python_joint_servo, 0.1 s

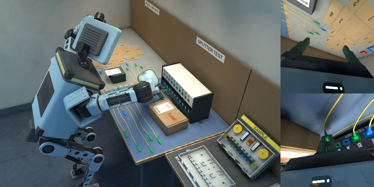R joints 143 25 -115 97 -105 75 -79, 625 -157 53, 45 -21 -87, 44 90 1, 11. L joints 150 75 -75 114 -86 111 -126, 445 423 275, 37 11 -92, -29 96 0, 110. Torso joints 296. Base. Camera -72 -1368 1149, 32 73 -61, 92 -40 0
right.servo_j([2.499, 0.437, -2.012, 1.690, -1.837, 1.305, -1.379])
right.gripper.move(0.011)
left.servo_j([2.623, 1.311, -1.301, 1.987, -1.498, 1.945, -2.196])
left.gripper.move(0.110)
torso.move(0.296)
base.move(0.000, 0.000, 0.000)

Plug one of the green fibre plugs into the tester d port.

right.servo_j([2.497, 0.478, -2.003, 1.688, -1.849, 1.227, -1.555])
right.gripper.move(0.000)
